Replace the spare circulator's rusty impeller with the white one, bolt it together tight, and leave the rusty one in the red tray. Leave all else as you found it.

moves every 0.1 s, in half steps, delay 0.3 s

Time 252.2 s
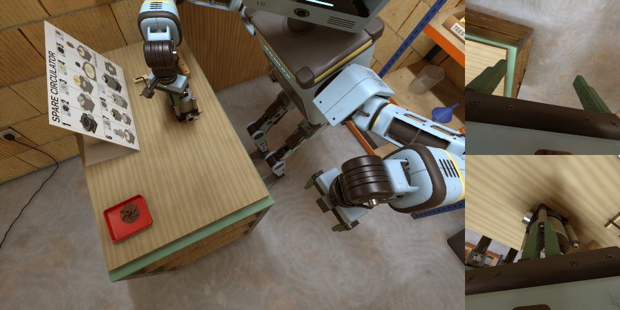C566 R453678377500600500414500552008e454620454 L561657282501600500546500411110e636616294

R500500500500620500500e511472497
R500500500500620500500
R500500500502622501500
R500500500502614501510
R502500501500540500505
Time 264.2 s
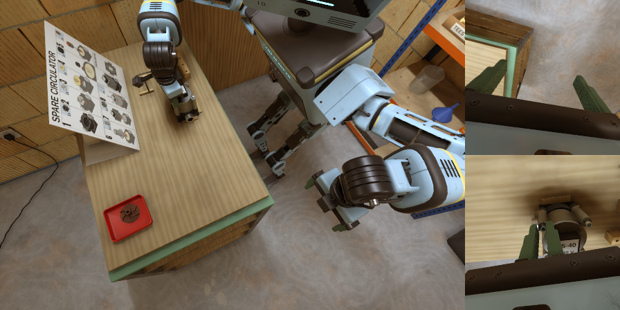C566 R452678376500600501421500562013e454621453 L561657282501600500546500411110e636616294

R504500499500380500500
R504500501500380500500
R503500503501380498500
R503500505501380498500e496512507
R498500506500380500500
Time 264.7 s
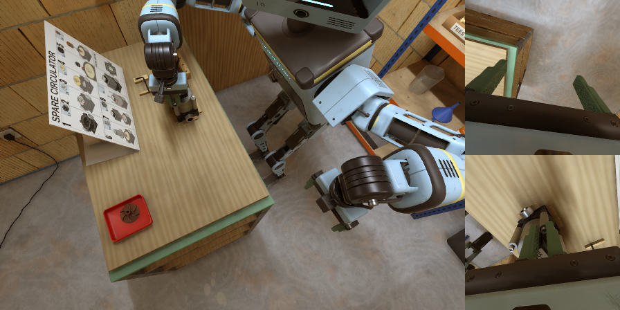C566 R453678375499600500406500467013e453625453 L561657282501600500546500411110e636616294

R495500503500382500500
R486502504500386500500
R485502502500386500500e498508501
R492502498500384500500e500506494
R497500497502384501500e500508494
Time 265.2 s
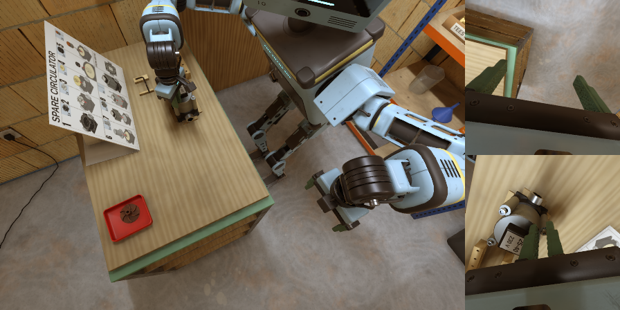C566 R454678376500600500487500401013e451630454 L562657282501600500546500411110e636616294

R499500496500382500500
R502500501500380500500
R506500506500382500500
R505500506500420500500
R501500502500466500500
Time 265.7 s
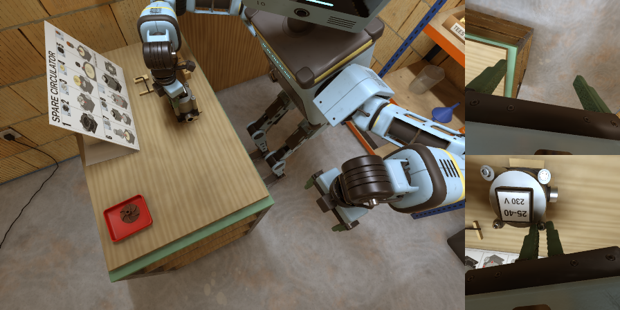C566 R452678376500600500582500442013e451632453 L561657282501600500546500411110e636616294

R500500500
hold
R500500500500504500486
R500500500500540500500e501490502
R502500499500584500500
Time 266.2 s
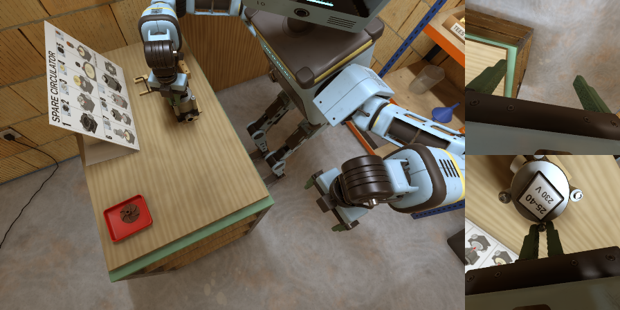C566 R453678377500600499599500486013e451633454 L561657282501600500546500411110e636616294

R502500499500610500500
R502500499500618500500
R502500499500620500500e502486499
R502500501500620500500
R502500501500620500500
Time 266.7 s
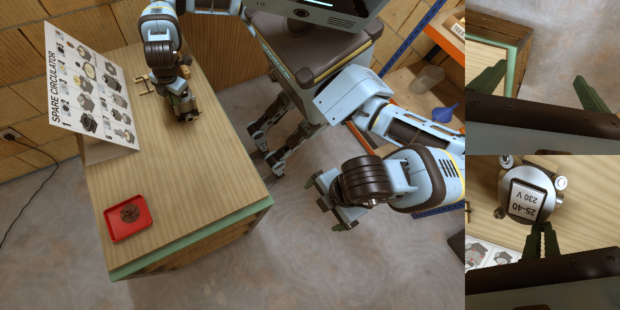C566 R453678377500600500572500431007e451631454 L561657282501600500546500411110e636616294

R502500501500622500500
R502500501500622500500e504482499
R502500501500620500500
R502500501500620500500
R502498501500620500500
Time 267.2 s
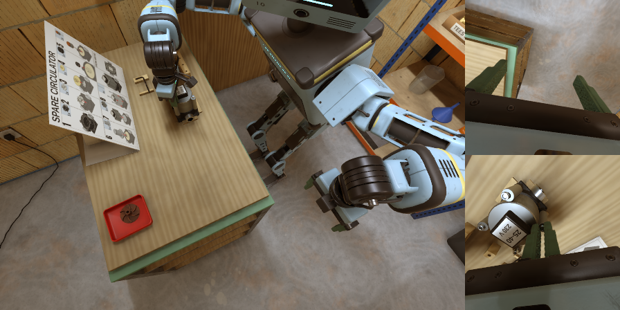C566 R453678376500600500469500405007e452628454 L561657282501600500546500411110e636616294

R502498501500620500500
R502498501500620500500e507476498
R504498501502620501500
R504498501502620501500
R504498501500620500500
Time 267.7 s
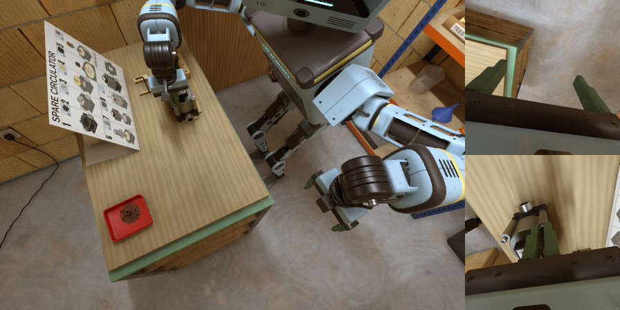C566 R453678376500600500401500486007e453624454 L561657282501600500546500411110e636616294

R504498501500620500500
R504498501500622500500
R504498501502620501500e509476497
R504498501502620501500
R504498501500620500500
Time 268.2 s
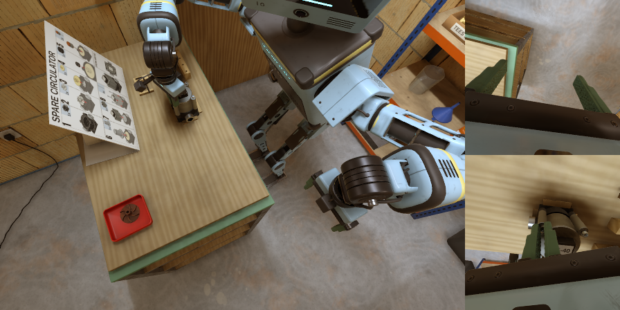C566 R452678376500600500445500583007e454619454 L561657282501600500546500411110e636616294

R500500500500458500500
hold
hold
R498500499500484500500
hold
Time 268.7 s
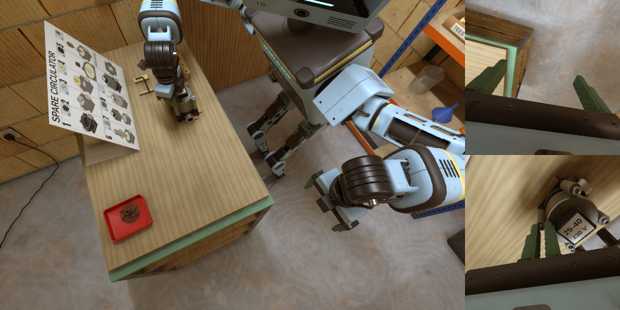C566 R453678377500600500497500600008e455618454 L561657282501600500546500411110e636616294

R498500499500502500510
R498500499500502500506
hold
hold
hold
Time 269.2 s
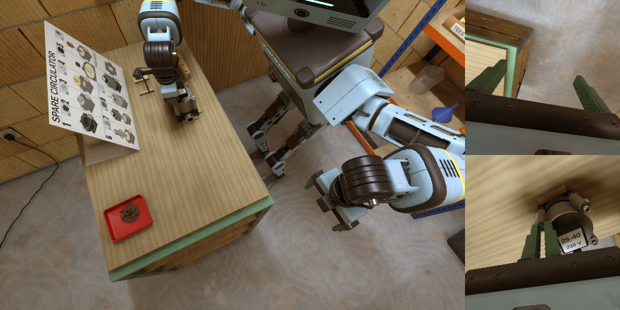C566 R453678376500600500479500598016e455618454 L561657282501600500546500411110e636616294

hold
R499492502500452500500
R499484502500404500500e498506501
R497472503500384500500e499500502
R502468501500382500500
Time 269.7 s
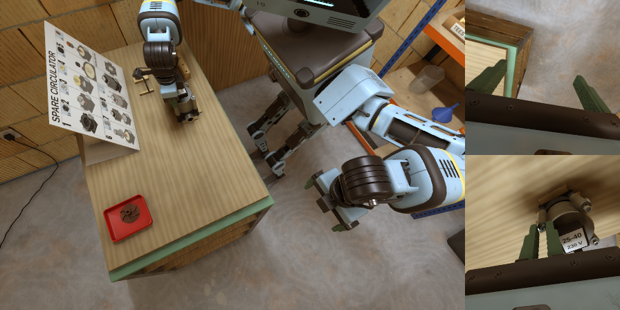C566 R453677376500600500457500590013e454619454 L561657282501600500546500411110e636616294

R506476502500382500500
R510486503500384500500
R515490507500384500500
R522492511501384498500e498504508
R526494512501382498500
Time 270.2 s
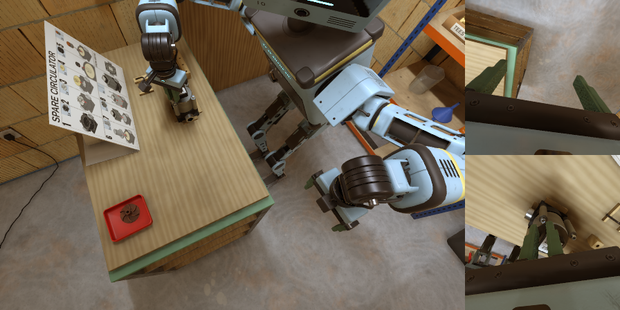C566 R454671377500600500401500515013e454621455 L561657282501600500546500411110e636616294

R528494513500382500500
R529496513500384500500
R529498515500384500500
R529500515501384498500e496512507
R526502512501384498500e497510503
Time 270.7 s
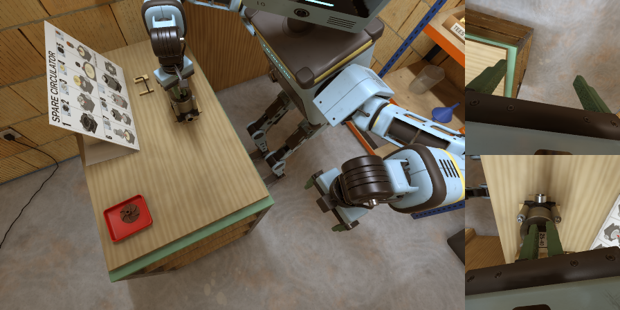C566 R460670380500600500441500419013e452624457 L561657282501600500546500411110e636616294

R522502509501384498500e496512505
R520504508500384500500
R517508507500384500500
R513508506500382500500
R505510504502382499500e497518497
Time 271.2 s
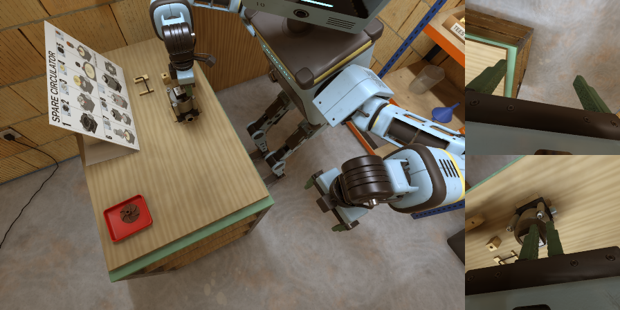C566 R467670383500600500543500410013e451628458 L561657282501600500546500411110e636616294

R502510501501392498500e498512499
R500506500500432500500e498512501
hold
hold
R501496498500500500500
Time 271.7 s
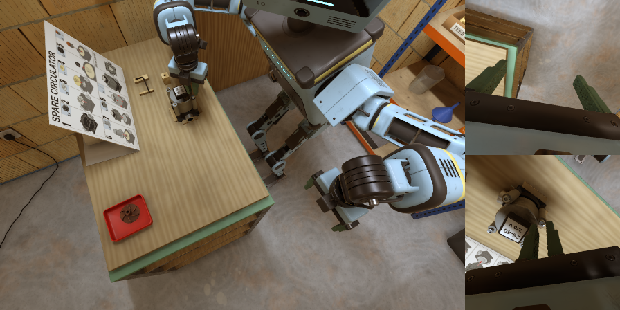C566 R469672384500600500598500482013e450632458 L561657282501600500546500411110e636616294

hold
R500502500
R498510499
R499520498
R499522498
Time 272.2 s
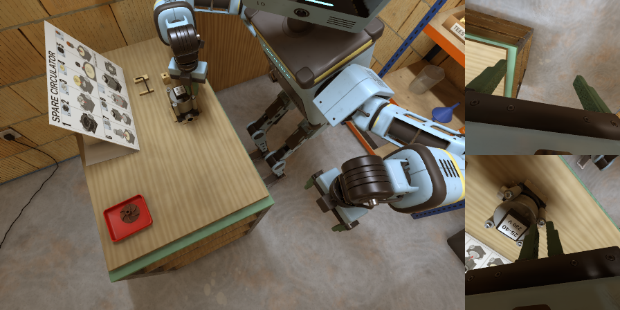C566 R469672384500600500599500484013e450633458 L561657282501600500546500411110e636616294

R498520499
R498514499
R500508500500508500486
R500504500500548500500
R500502500500590500500e501490504
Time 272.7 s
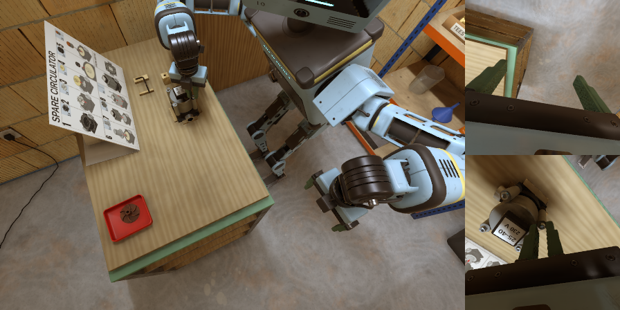C566 R468677384500600500599500484013e450635458 L561657282501600500546500411110e636616294

R500502500500610500500
R500502500500614500500
R502502501500616500500e503482505
R502502499500616500500
R502502499500616500500
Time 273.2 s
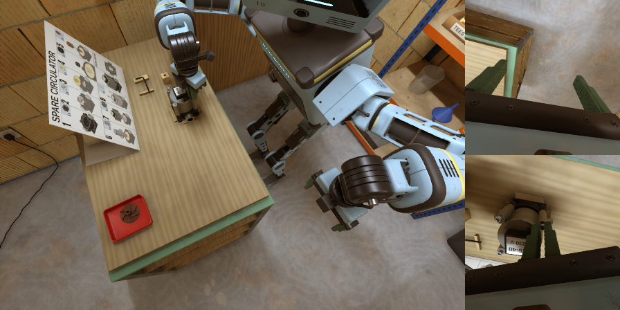C566 R468677384500600500560500420007e450633458 L561657282501600500546500411110e636616294

R502502499500608500500
R503502497500568500500
hold
R503502497498504499500
hold
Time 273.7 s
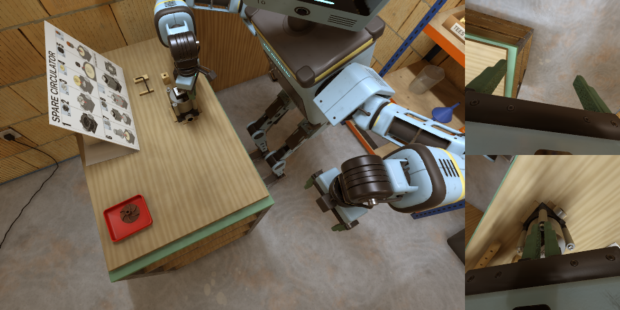C566 R468677384500600501473501404007e451630459 L561657282501600500546500411110e636616294

hold
R502502499500548500500e501490502 Le499500502
R500502500500596500500
R500502500500614500500
R500502500500614500500e504480507
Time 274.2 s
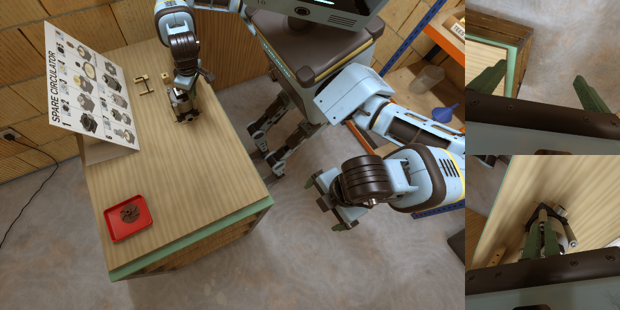C566 R468677384500600500458500409007e451629459 L561657282501600500546500411110e636616294

R502502501499616502500
R501502498499616502500
R501502498499616502500
R501502498500616500500e506480502
R501502498500616500500
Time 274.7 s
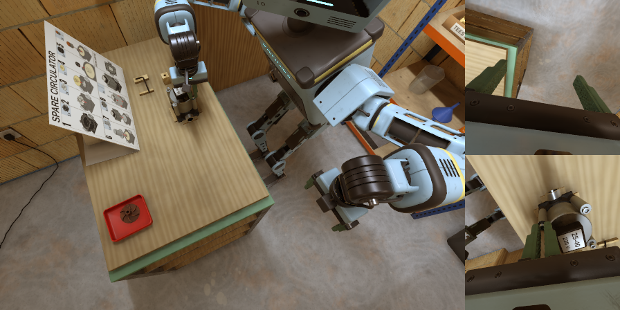C566 R468677384500600500400500492007e452624460 L561657282501600500546500411110e636616294

R501502498499616502500
R501502498499614502500
R499502498500614500500e509476498
R499502498500616500500
R499502498499616502500
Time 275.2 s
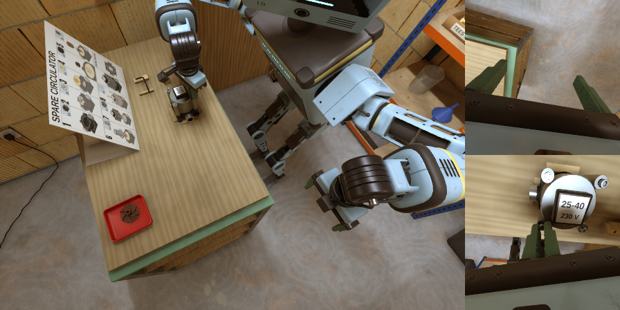C566 R469677384500600500446500584007e453619460 L561657282501600500546500411110e636616294

R499502498502616501500
R498502499500616500500e513472500
R498504499500614500500
R498504499502598501510
R501502498502518501506
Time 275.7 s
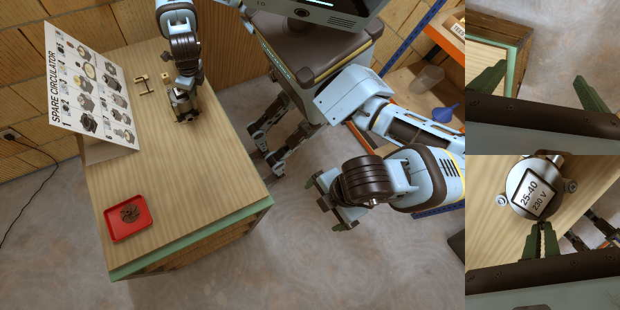C566 R469677384500600500548500588007e456613460 L561657282501600500546500411110e636616294

R502502499500432500500
R504500501500388500500
R503500503500380500500e490520505
R503500503500378500500
R501500504500378500500
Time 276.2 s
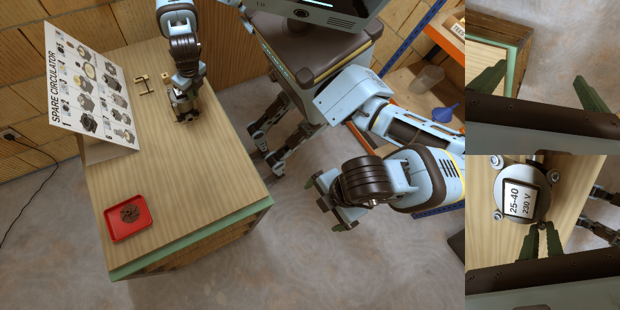C566 R469678384500600500542500591013e456614460 L561657282501600500546500411110e636616294

R499500504501380498500
R497500503501380498500e492520506
R496500501498382499500
R494500500498384499500
R495500496500382500500
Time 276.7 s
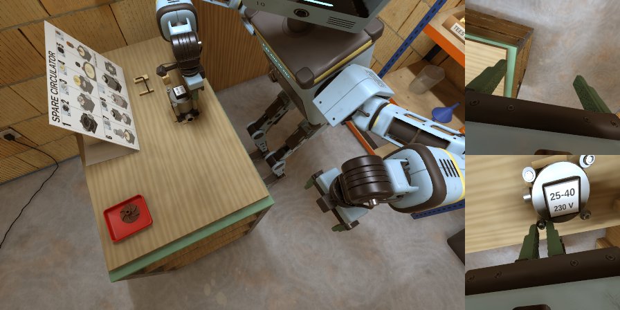C566 R469678385500600500437500577013e453620460 L561657282501600500546500411110e636616294

R498502493500380500500e497514489
R502502492500380500500
R504500493500380500500
R505500497500380500500
R504500501500380500500
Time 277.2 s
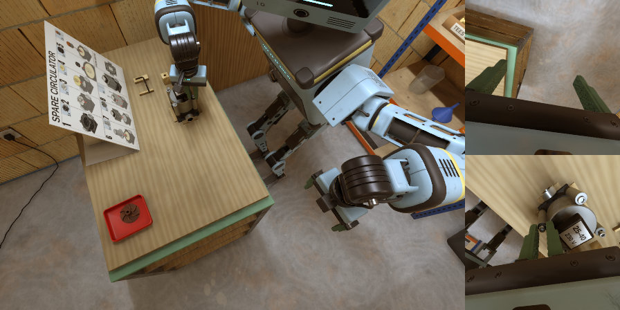C566 R468678384500600500402500479013e452625460 L561657282501600500546500411110e636616294

R503500503501380498500e496516501
R501500504500378500500
R501500504500378500500 L500500500
R501502504500380500500e498512501
R499500504500382500500
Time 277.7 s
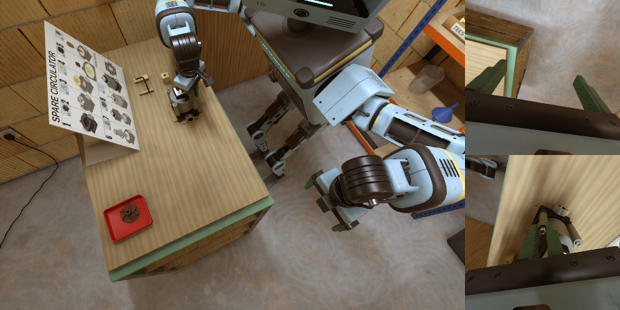C566 R469678384500600500477500403013e450630459 L561657282501600500546500411110e636616294

R497500503500384500500
R495500503502384501500
R496500501502386501500e499510498
R497500497501386498500
R497500495501386498500
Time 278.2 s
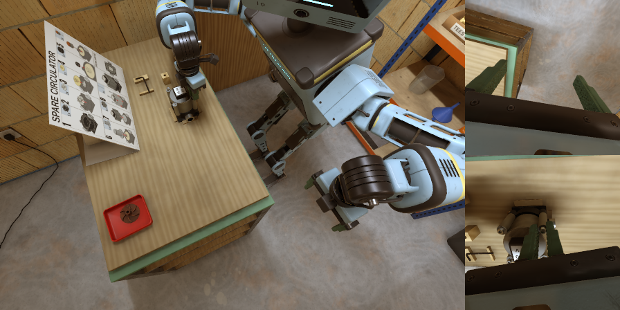C566 R469678385500600500582500443013e450635459 L561657282501600500546500411110e636616294

R499502498500414500500
R501500498500460500500
R500498500500490500500
hold
R500500500500502500486
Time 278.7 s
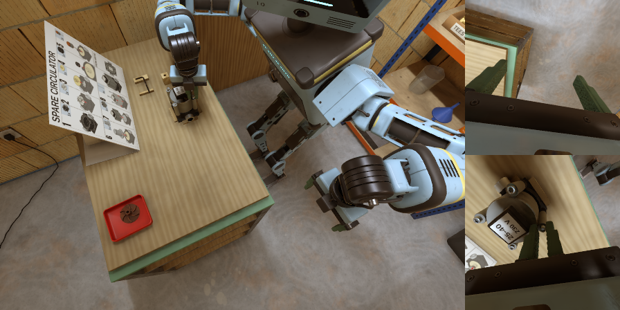C566 R468678384500600500600500510013e449637458 L561657282501600500546500411110e636616294

R500500500500532500500e502486501
R500500500499578502500
R498500499499610502500
R498500499500620500500
R498500499500622500500
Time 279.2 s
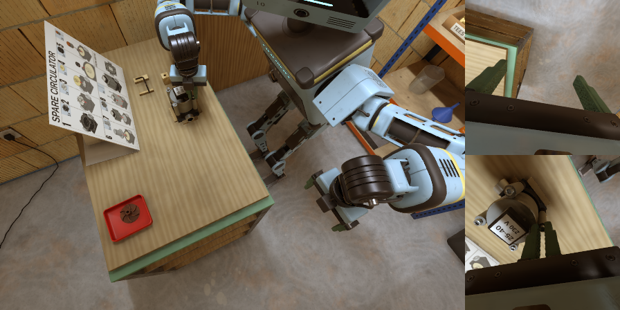C566 R468678384500600500599500483008e450635458 L561657282501600500546500411110e636616294

R498500499500620500500e503480505
R500500500500620500500
R498500499499622502500
R498500499499622502500
R498500499500620500500
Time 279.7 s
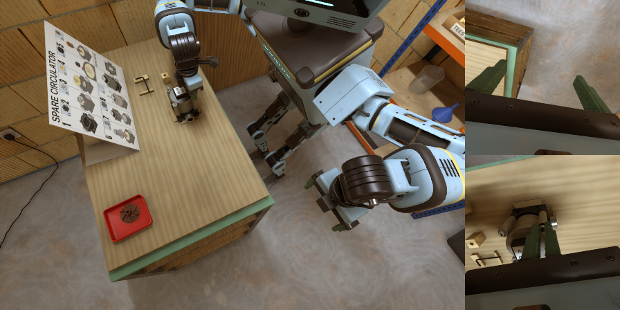C566 R468678384500600500529500404008e450632459 L561657282501600500546500411110e636616294

R500500500500620500500e503480503 Le500502500
R500500500499620502500
R500500500499620502500
R498500499500620500500
R500500500500622500500e506478502
